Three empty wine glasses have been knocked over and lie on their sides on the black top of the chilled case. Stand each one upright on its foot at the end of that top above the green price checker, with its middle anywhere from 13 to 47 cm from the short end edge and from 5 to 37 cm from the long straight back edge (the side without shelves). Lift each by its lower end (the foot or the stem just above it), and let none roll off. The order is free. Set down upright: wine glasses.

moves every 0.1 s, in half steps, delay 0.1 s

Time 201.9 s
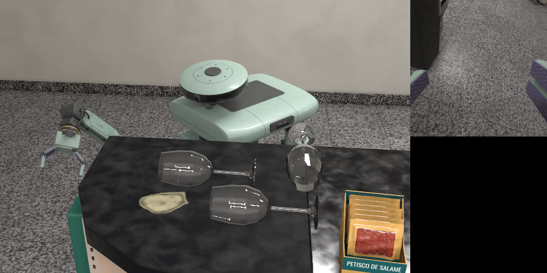C529 R372746642493557418406468486120e422779732

hold
R500496500
R500488500e500488500
R500478500e500478500
R500468500e500468500
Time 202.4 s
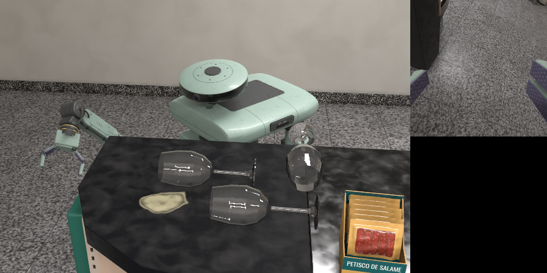C529 R372744642493557418406468486120e422776732

R500458500e498458498
R500456500e498458498
R500460500e500462500
R500460500e500460500
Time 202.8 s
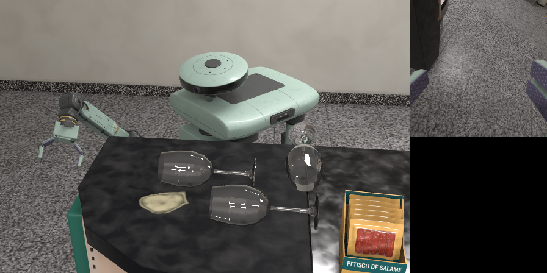C529 R372735642493557418406468486120e421768732

R500458500e500458500
R500458500e500458500
R500460500e500460500
R502464500e500464500
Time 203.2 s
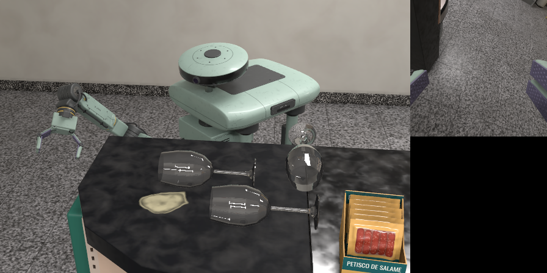C529 R372726642493557418406468486120e421759732

R500468500e500468500
R500470500e500470500
R500472500e502472502
R500468500e500468500
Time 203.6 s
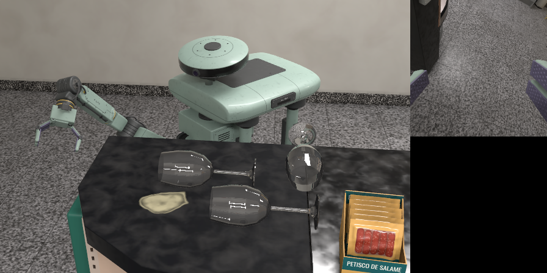C529 R372719642493557418406468486120e421752732

R500466500e500466500
R500466498e500466500
R500464500e498462500
R500458500e500458500
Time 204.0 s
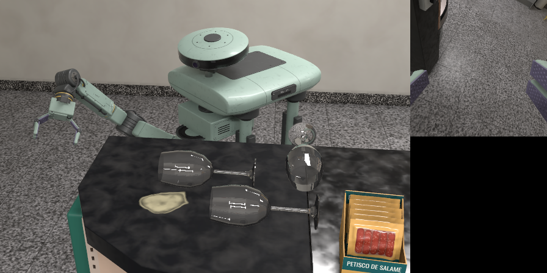C529 R372711642493557418406468486120e421744732

R500456500e500456500
R500458500e500458500
R500462500e500462500
R500466500e500466500
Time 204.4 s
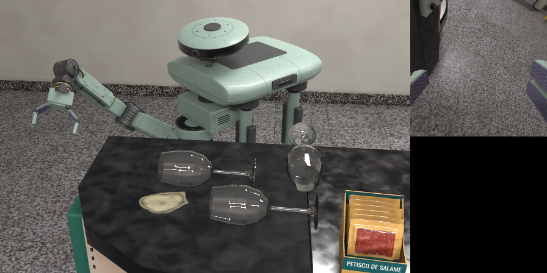C529 R372702642493557418406468486120e421735732

R500470500e502470502
R500480500e502478504
R500492500
hold
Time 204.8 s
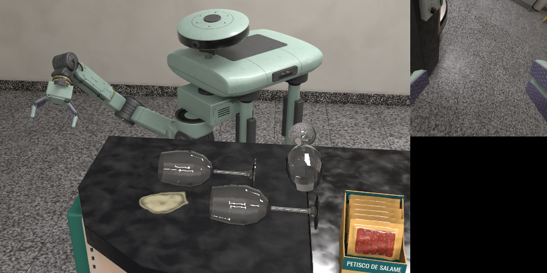C529 R372698642493557418406468486120e422731732

hold
hold
hold
R528482474510496497500
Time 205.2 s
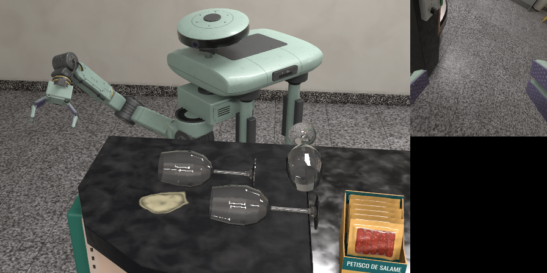C529 R372698642493557418406468486120e422731732

R555464445522492495500
R574454430530494496500
R576456436530500498500
R580456441528506502500
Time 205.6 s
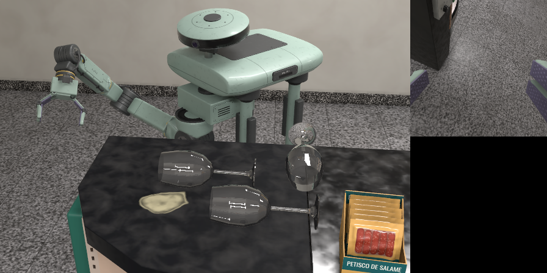C529 R385690630497571430406474477120e419712726

R582454439526512508500
R580454441517520511500
R578454443509524513500
R577452445501526512500e512436465
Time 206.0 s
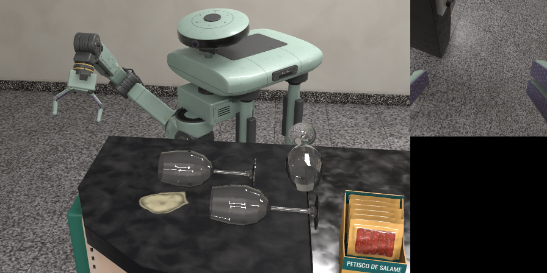C529 R403680617483580442405470486120e424690720

R578452443495526512500e493456447
R578452439487524511500e487466443
R578454439481524511500e491466443
R580456441478520507500e490468439
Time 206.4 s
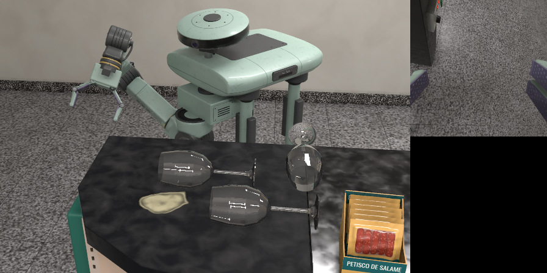C529 R420670604465573442408462507120e422681708

R580458439476516503500e488472433
R580458437474512498500e490474429
R582458435472510496500e491478421
R584460435470508494500e487484409
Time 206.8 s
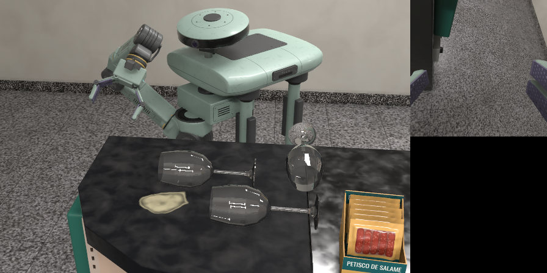C529 R437661591458562433410465524120e421675692

R582462437470504492500e482494393
R584462435471502488500e483500377
R582464435471500484500e494504373
R584464437473498482500e505504376
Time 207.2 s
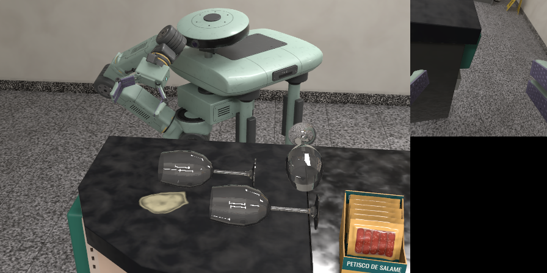C529 R455652577461550422408478532120e418674667

R584462437475496482500e517504383
R586462437475494480500e527504389
R586462439475494476500e532504398
R588462437477492475500e538504402
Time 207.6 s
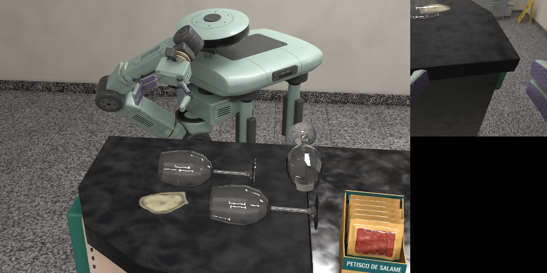C529 R473644564471540413405499532120e424674643

R588462437478490473500e543506410
R584462439480490473500e547506421
R586460439482490469500e555504423
R588462441482490469500e556504431
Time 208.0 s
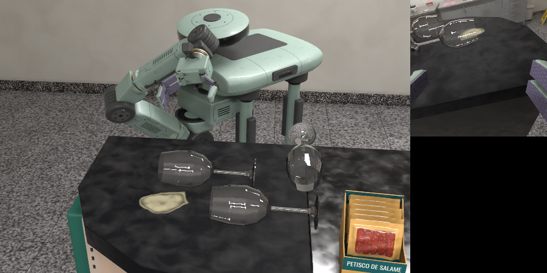C529 R492636550484533407406523524120e435674625

R588462441484492467500e560508433
R579464445486492469500e567520424
R569470450488492473500e569532420
R542484468493494484500e543526448
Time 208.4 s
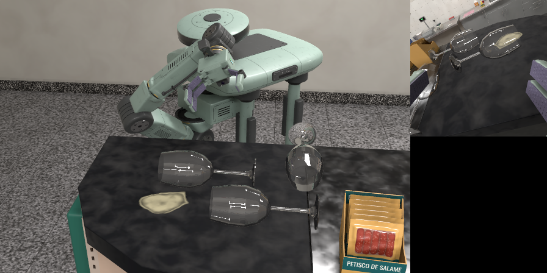C529 R509628538496526403413546516120e450678609

hold
hold
hold
hold
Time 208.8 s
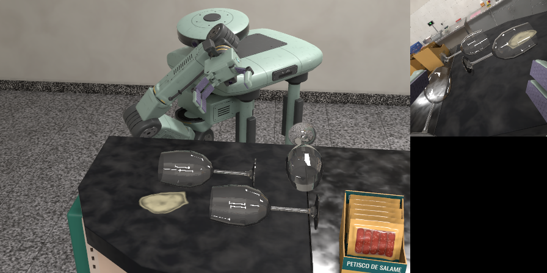C529 R511628537498524403414548514120e452679607

hold
R500500498500502492460
R500502494501502482460
R503506486502504474460
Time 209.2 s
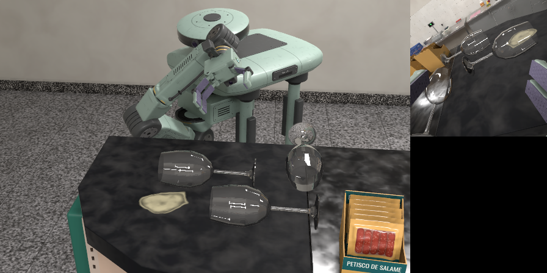C529 R511628537498525403417553515113e452679606

R501510478502506468460
R504514472502506466460
R504516468502506466460
R504520464502506466460
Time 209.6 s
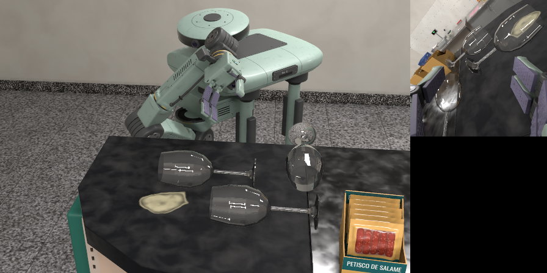C529 R511631531501527404433572519078e454683603

R504522462502508466460
R502524460502508466460
R505524456502506464466e516534473
R505528454502506464500
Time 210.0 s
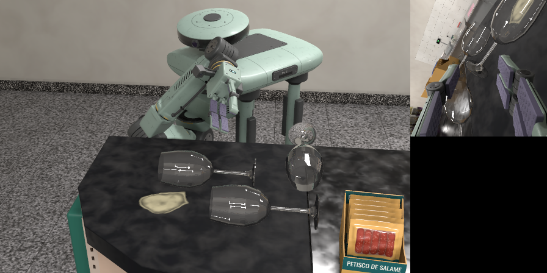C529 R512635522503528404455586524042e457689598

R507530452502508464500
R507530452502508466500
R509532450502506466500
R505532448502506468500
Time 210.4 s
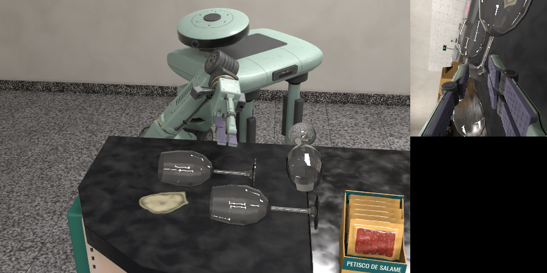C529 R514642512505529404480594527026e460696593

R507528454500506472500
R506520464499504476500
R506514472501502482500
R501506484501502490500
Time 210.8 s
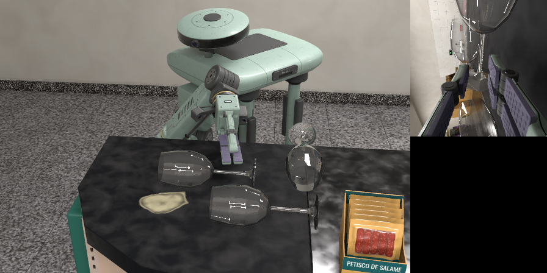C529 R515647503507528404498596528026e463701590

hold
R500500500
hold
R500502496
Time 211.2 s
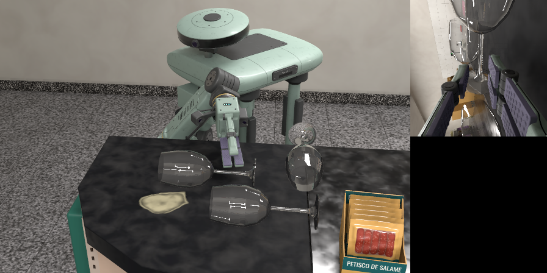C529 R515647503507528404500596528026e463701590

R501508478
R502516460
R505518452
R505516456
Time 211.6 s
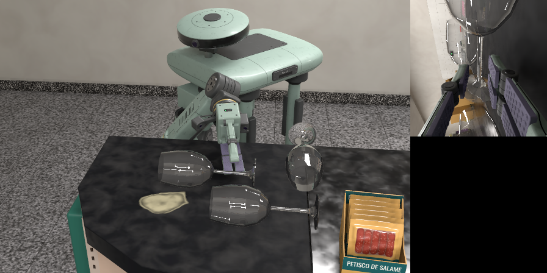C529 R516650496507529404500596529026e465702589

R502510466
R502508474
R501504484
hold
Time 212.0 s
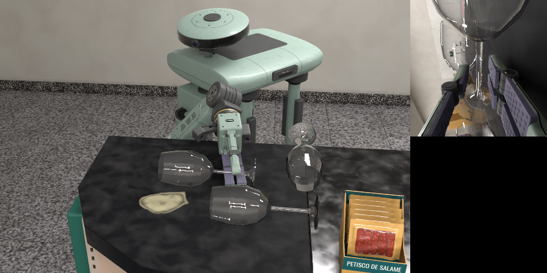C529 R516652490507528404500596528026e467702588

hold
R500500502500500498474
hold
hold
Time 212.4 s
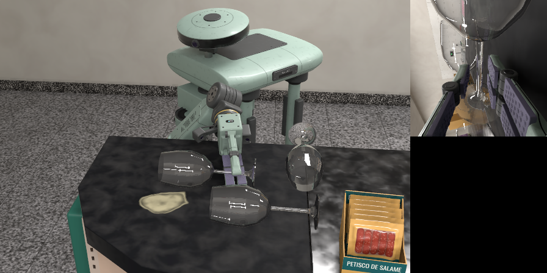C529 R516652490507528404501596528018e467702588

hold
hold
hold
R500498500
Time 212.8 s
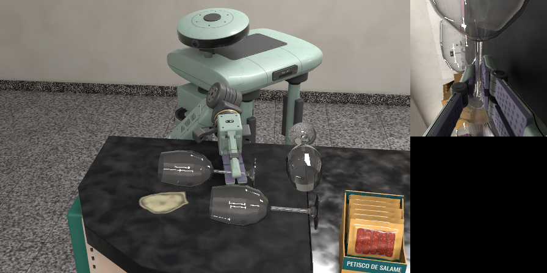C529 R516652490507528404501596528008e467702588

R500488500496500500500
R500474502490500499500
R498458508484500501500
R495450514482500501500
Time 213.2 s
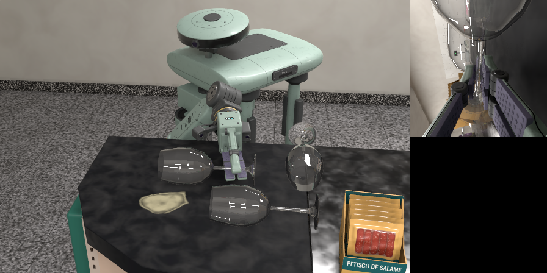C529 R516647490507522403501597522011e467702588

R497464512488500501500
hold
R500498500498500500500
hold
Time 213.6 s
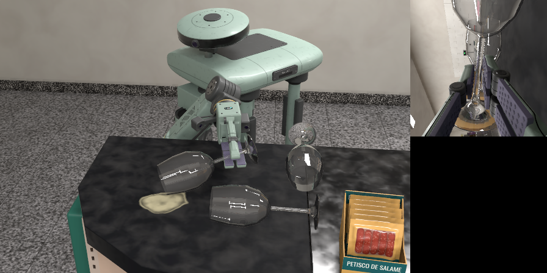C529 R515642492507517402501599517011e466701589

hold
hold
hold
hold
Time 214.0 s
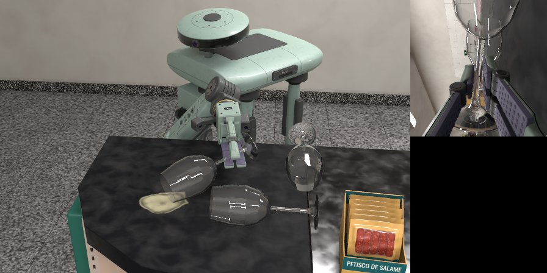C529 R515642492507517402501599517011e466701589

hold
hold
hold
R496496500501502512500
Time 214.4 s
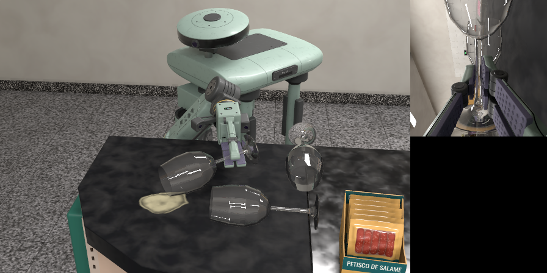C529 R515642492507517402501599517007e466701589

R488494499503502522500
R476494499502502530500
R464496496504502534500e491484510
R458498493504502538500
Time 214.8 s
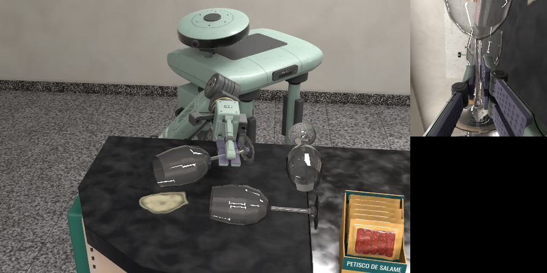C529 R511641491502520402482596519007e465697591

R460498494504500538500
R458500493504500538500
R456500493504500538500
R458502493504500538500
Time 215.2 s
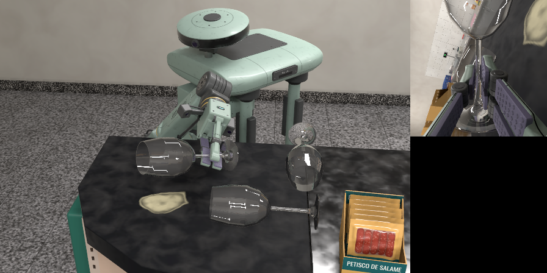C529 R502641490496522403455587522007e461694593

R460502494504500536500
R460500494504500538500
R458498493504500538500
R458500493504500536500
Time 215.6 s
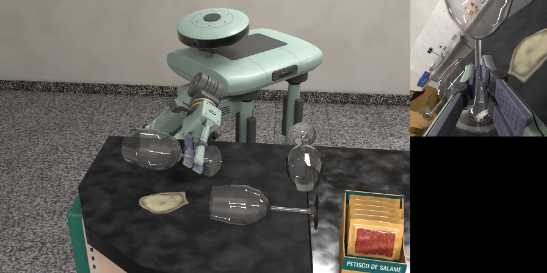C529 R493642488490524403433570524007e458691596

R456500493504500536500
R454500493506500538500
R454502495506502536500
R452504495504502536500
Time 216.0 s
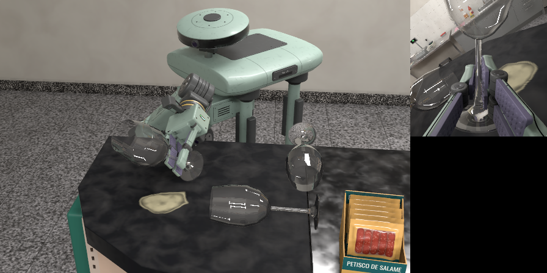C529 R482642486482524405415545527007e454689599

R452504495504502538500
R454506495504502538500
R460508498504502536500
R468512498504502532500
